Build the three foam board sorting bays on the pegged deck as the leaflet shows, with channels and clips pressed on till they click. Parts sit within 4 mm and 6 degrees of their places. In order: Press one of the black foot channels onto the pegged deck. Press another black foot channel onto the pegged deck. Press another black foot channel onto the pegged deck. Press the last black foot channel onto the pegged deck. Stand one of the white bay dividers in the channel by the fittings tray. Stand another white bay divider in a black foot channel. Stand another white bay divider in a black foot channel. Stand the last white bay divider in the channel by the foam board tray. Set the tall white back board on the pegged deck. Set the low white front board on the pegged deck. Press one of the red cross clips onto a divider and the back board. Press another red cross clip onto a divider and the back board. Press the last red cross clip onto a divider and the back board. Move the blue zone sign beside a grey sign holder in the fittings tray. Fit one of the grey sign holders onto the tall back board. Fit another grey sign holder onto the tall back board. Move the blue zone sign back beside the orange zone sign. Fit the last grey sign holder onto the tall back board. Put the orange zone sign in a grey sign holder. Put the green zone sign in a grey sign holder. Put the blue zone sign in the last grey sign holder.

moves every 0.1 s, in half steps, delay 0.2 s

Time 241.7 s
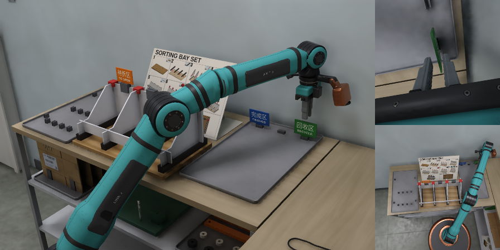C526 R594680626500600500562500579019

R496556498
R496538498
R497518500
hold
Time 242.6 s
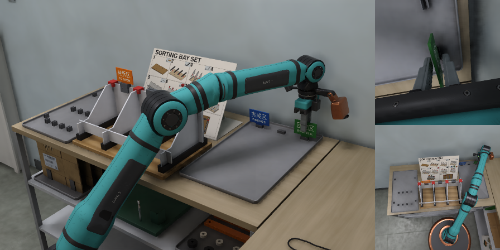C526 R594692627500600500562500579019

hold
R497490500
R497480500
R497462500
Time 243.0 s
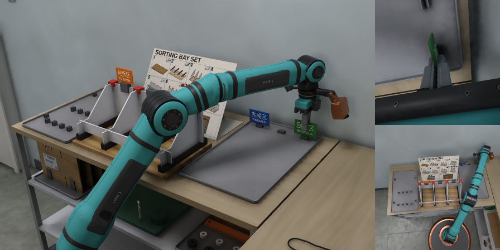C526 R594692627500600500562500579003

R497442500
R496434498
R497442497
R497460497
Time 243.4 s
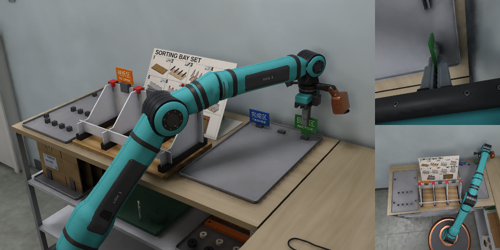C526 R594685627500600500562500579003

hold
R497490500
hold
hold
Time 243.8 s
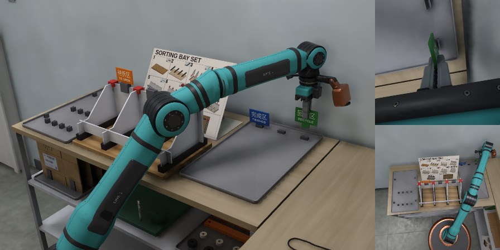C526 R594679627500600500562500579003

hold
R489490500
R473482504
R439468508
R402458513
R368450518
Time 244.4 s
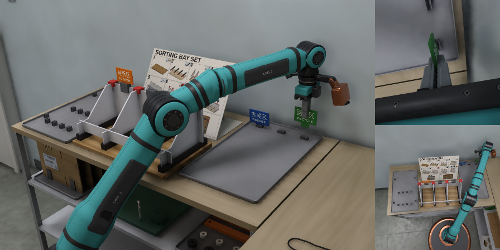C526 R592678627500600500562500579003

R348444520
R340444523
R340444523
R338444524
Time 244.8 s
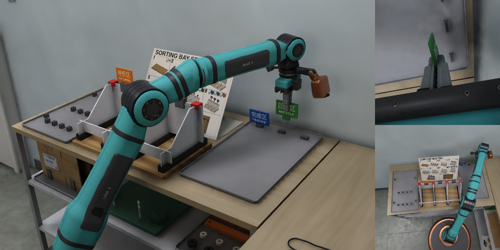C526 R573671630500600500562500579003

R338442524
R337442523
R337442523
R337442523
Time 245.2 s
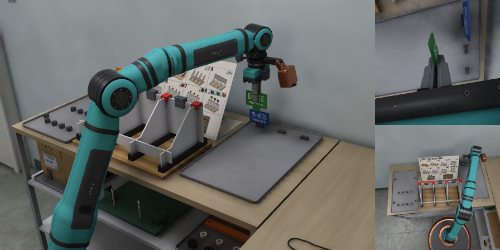C526 R546662634501600500562500579003

R337442523500502503500
R338442524
R338442524
R337442525
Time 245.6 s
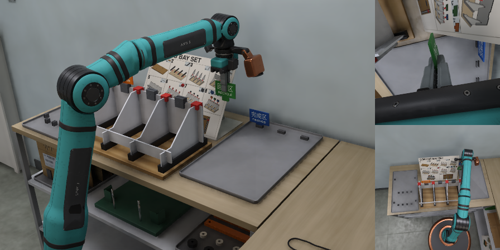C526 R518653639501600500562500579003

R337442523
R340446523
R345452523
R348470523
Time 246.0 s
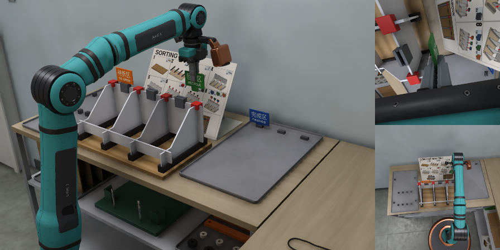C526 R491643643500600500562500578003

R355490522
R381504517
R415508512
R453506506
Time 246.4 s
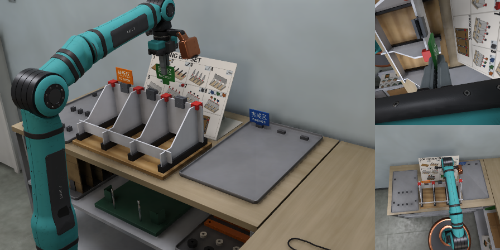C526 R465638647500600500562500578003

hold
hold
hold
hold
